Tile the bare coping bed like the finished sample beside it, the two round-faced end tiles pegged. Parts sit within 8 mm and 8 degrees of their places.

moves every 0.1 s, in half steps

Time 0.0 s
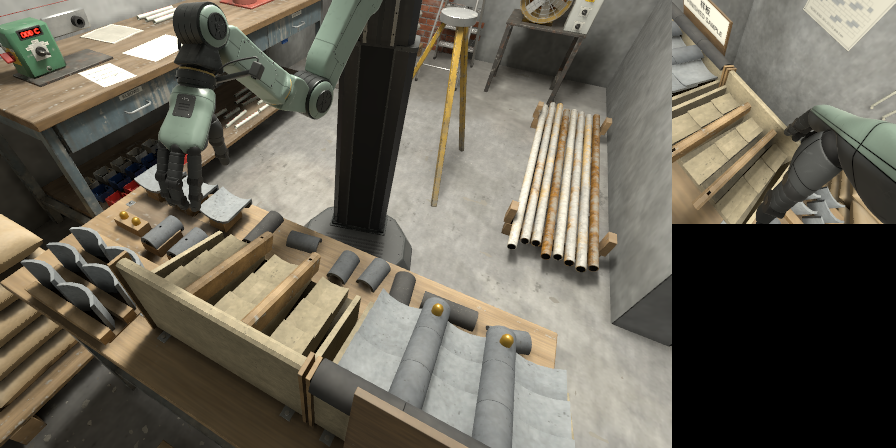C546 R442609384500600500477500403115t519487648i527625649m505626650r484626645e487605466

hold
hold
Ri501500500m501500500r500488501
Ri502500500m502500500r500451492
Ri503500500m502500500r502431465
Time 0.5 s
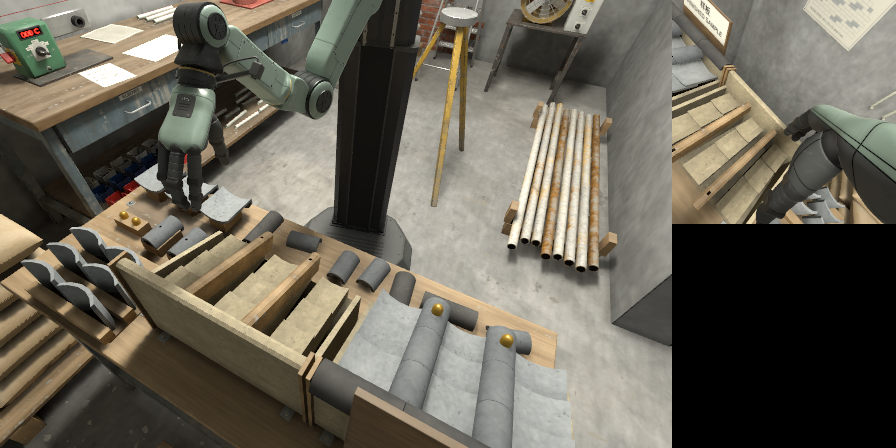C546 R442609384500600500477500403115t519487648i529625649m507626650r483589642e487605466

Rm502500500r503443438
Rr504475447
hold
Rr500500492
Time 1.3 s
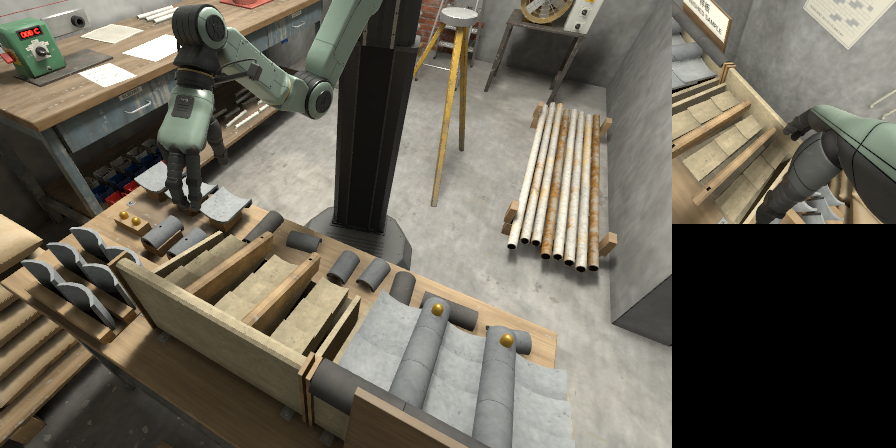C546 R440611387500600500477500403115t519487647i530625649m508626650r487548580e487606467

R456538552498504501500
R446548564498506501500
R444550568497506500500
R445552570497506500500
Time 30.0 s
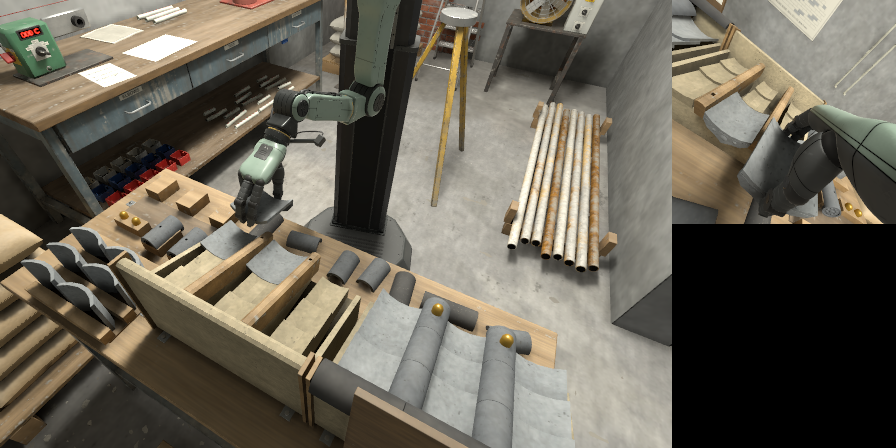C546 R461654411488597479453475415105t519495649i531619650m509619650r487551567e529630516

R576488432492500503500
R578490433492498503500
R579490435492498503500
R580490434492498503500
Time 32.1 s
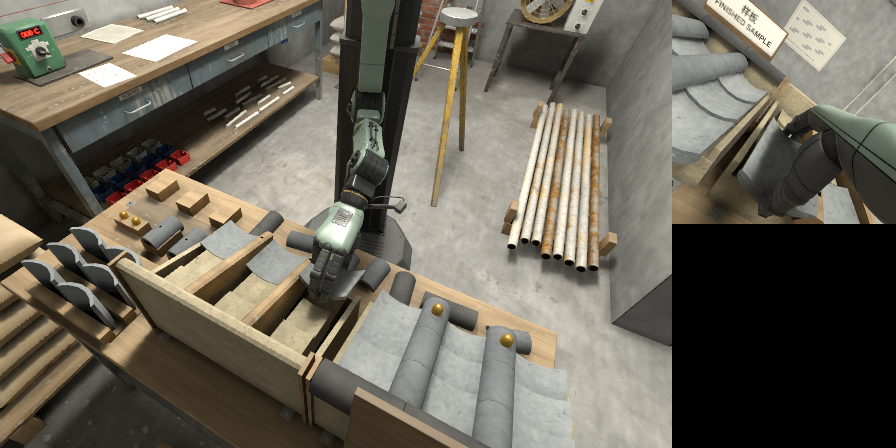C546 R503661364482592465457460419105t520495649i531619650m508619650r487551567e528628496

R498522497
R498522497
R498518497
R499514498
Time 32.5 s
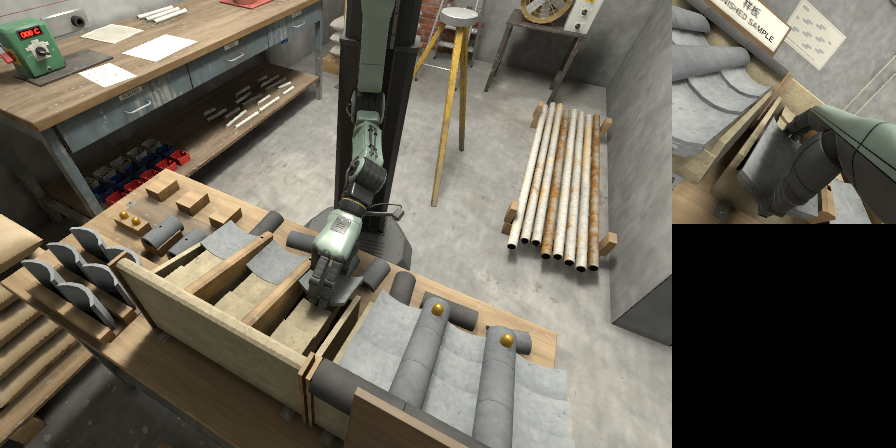C546 R502666363482591464457459420105t520495649i531619650m508619650r487551567e528628496

R500510500
R500504500
hold
hold
Rt500519502i499491501m499492500
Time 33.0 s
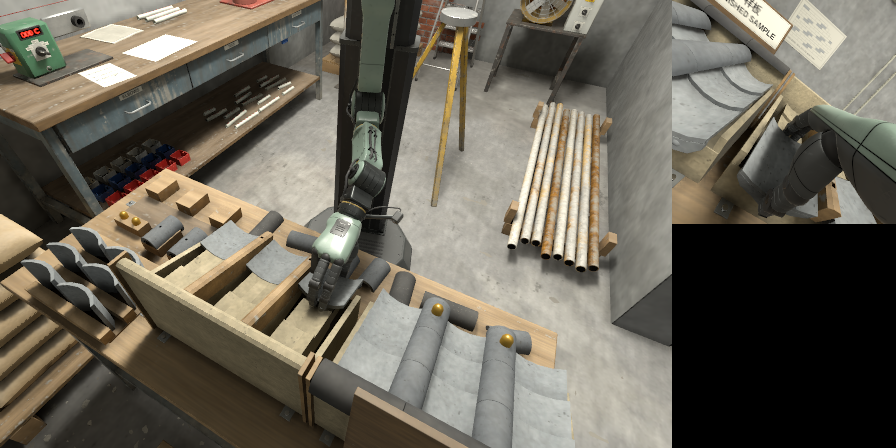C546 R502668363482591464457459420105t520495649i531619650m508619650r487551567e528628496

R500496500t500506501i500497500m500497500
Rt500499500i500501500m501500500
Rm500501500
Rm500501500
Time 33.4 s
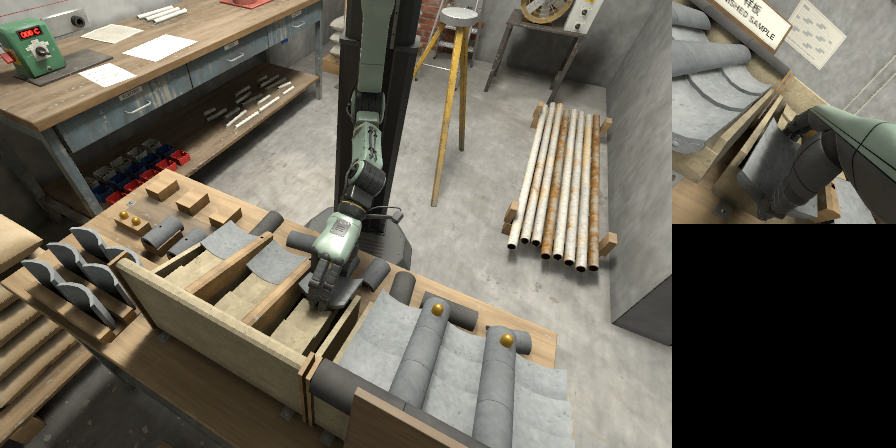C546 R502668363482591464457459420109t520492648i531620650m509620650r487551567e528628496

Rt500500501i500501500m500501500
Rt500498500i500503500m500503500
Rt500495499i500505499m500506500r500499504
Rr500497507
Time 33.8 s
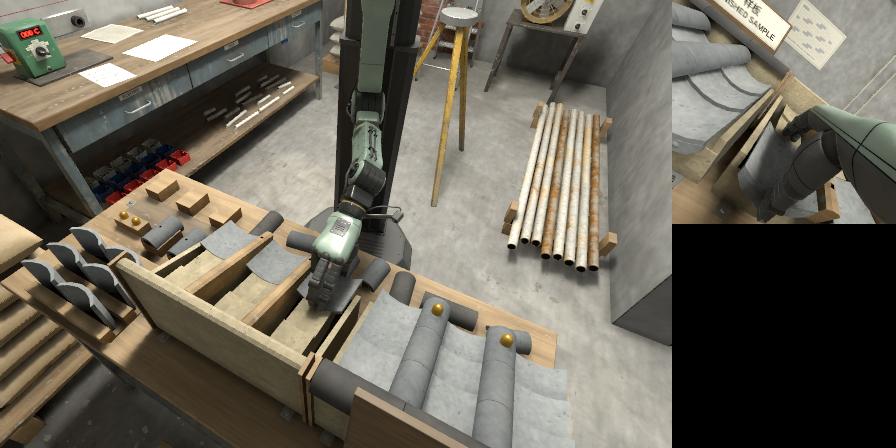C546 R502667363482591464457459420113t519490648i531623650m509622650r487551567e528628496

Rr500497508
Rr500499507
Rr500500505
hold
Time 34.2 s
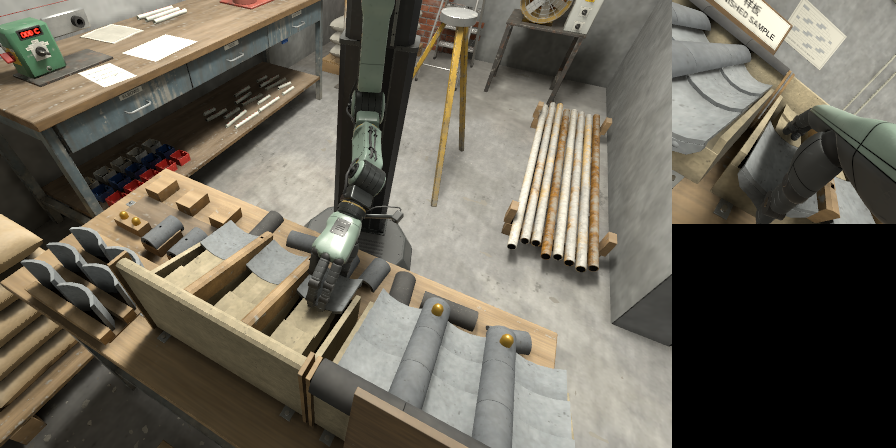C546 R502667363482591464457459420115t519487647i531625649m509626650r487548578e528628496

Rr500500502
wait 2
R501498502t500504501i500499501m500499500
R501490502t500508501i500493501m500496500
R502476503t500511501i500489501m500492500
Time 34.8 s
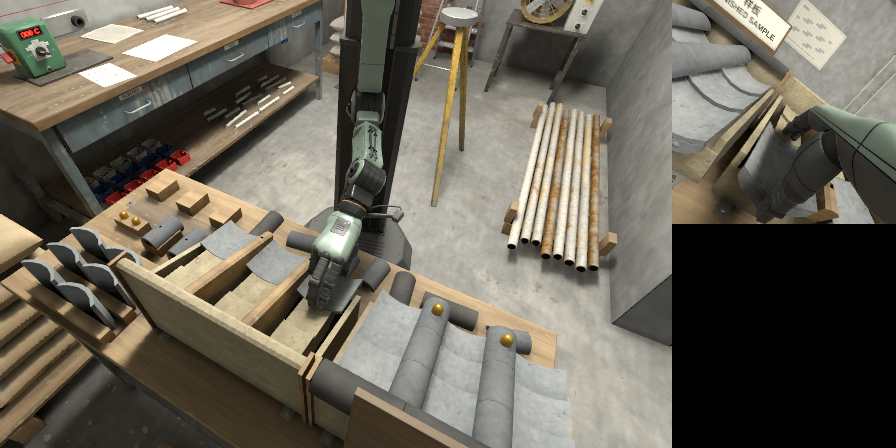C546 R502667363482591464457459420113t520491648i531622650m509624650r487548580e528628496

R506454508500494500500t500511500i500489500m500490500
R512434513501488502500t500499500i500490500m500490500
R532432524504478502500i500490500m500490500
R553444535507468502500i500490500m500490500
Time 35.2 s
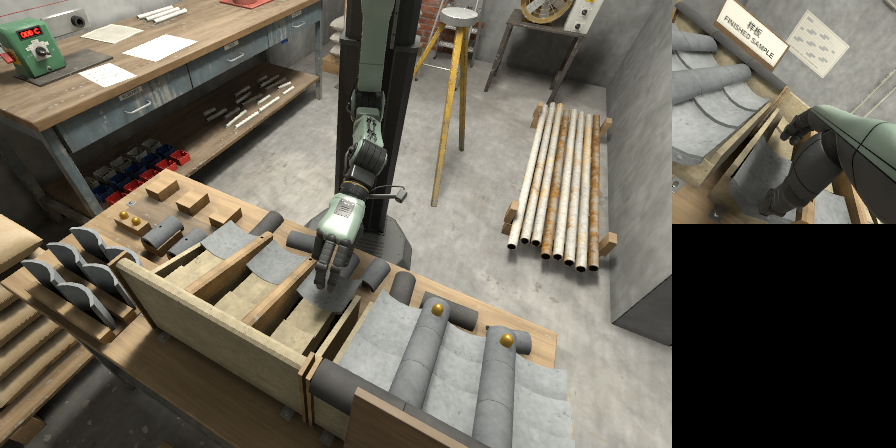C546 R505656365483591463462460417096t520496649i531609650m509613650r487548580e528629499

R568460542505464504500i500490500m500489500
R578472542504462502500i500490500m500489500
R582480544507462502500i500489500m500489500
R580484545507462502500i500489500m500490500
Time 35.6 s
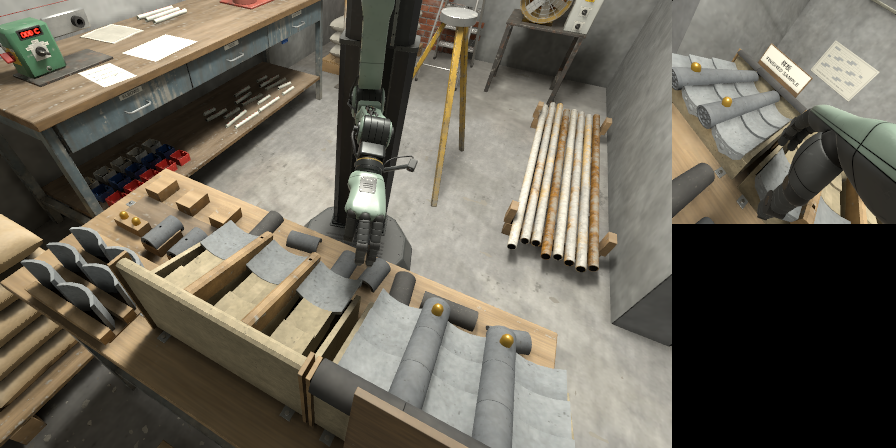C546 R521648375491593463487462408085t520492648i531596650m509599650r487548580e529630507

R582486544506462501500i500489500m500490500
R582486544506462501500i500494500m500489500
R582486544507462502500i500495500m500494500
R582490544507462502500i500497500m500495500
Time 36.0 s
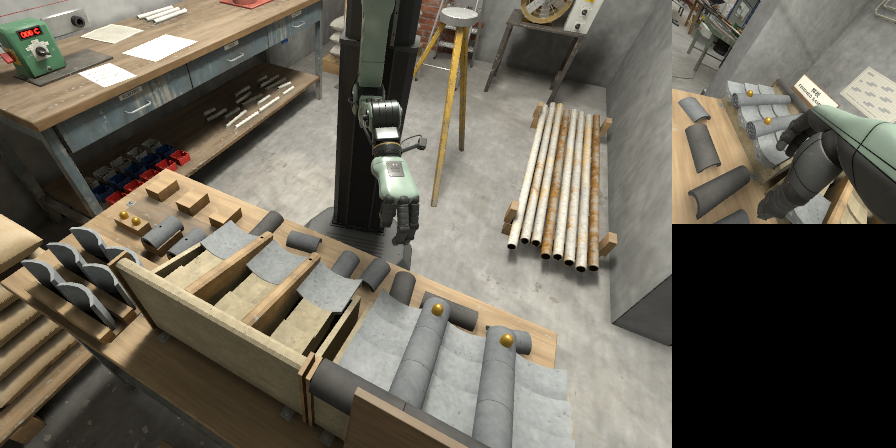C546 R541644386499594466518467407072t520492648i531583650m508584650r487548580e530630513

R582490544506462501500t500504501m500499500
R575490542506464501500t500512502i499496499m500496499r500500498
R558494532506472501500t500504500i500499500m500498500r500500501
R538496522504482499500t500503499r500500501
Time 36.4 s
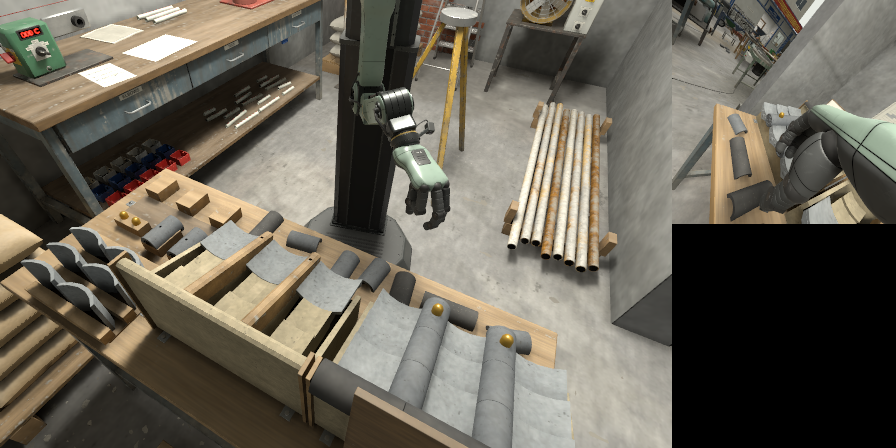C546 R557641395505595470542471414060t520500650i531579650m508581649r487548579e530630514

R520498510t500504499r500500501
R505500504502498499500t500508500
R500502500t500510500
Rt500510500
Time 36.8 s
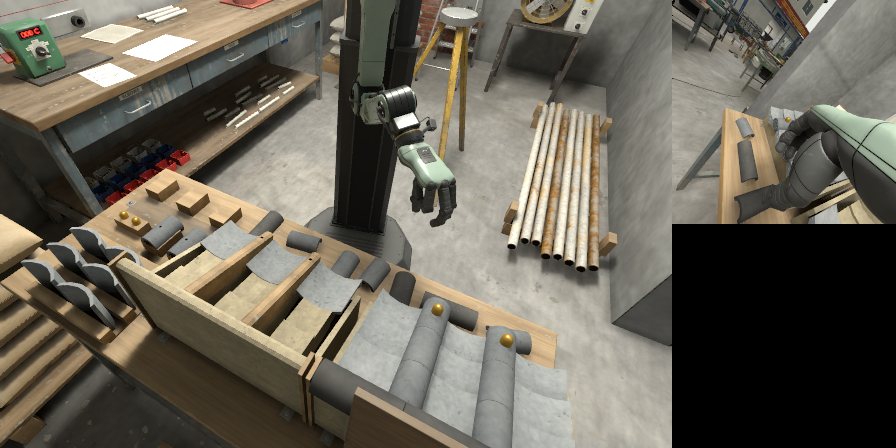C546 R559641396506595471545471415054t520507649i531580650m508581650r487548580e530630514

Rt500511500
Rt500511500
Rt500511500
Rt500511500
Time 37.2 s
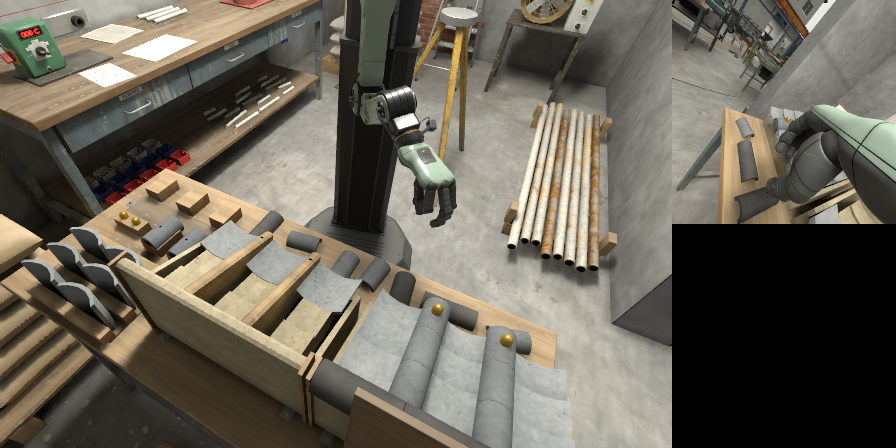C546 R559641396506596471545471415040t520521649i531580650m508581650r487548580e530630514

Rt499506500 B500500497
Rt499506500 B500500491
Rt500505499i500498499m500498499 B500500485
Rt501513497i499494498m499494498r500500497 B500500480
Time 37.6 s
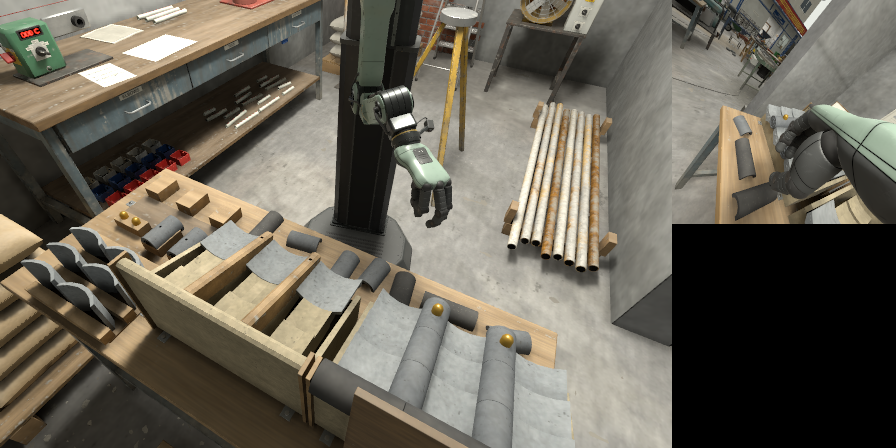C546 R557641396506596471543471414033t519529649i531580650m508581650r487548580e530630514

Rt500502500i500501500m500500501r500500499 B500500476
R497500500m500502501r500500501 B500500471
B500500466
B500500462
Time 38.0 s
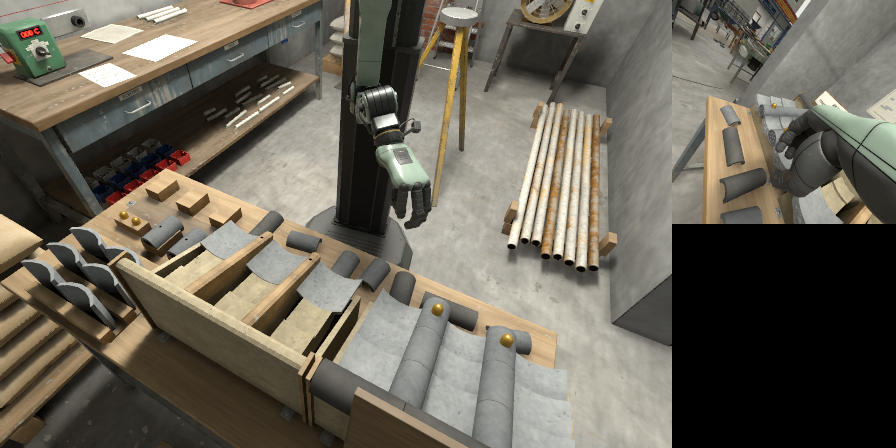C546 R543641394503596471535471411029t519532649i531580650m508580650r487548580e528630515

Rm500501500 B500500458
B500500453
B500500449
B500500446
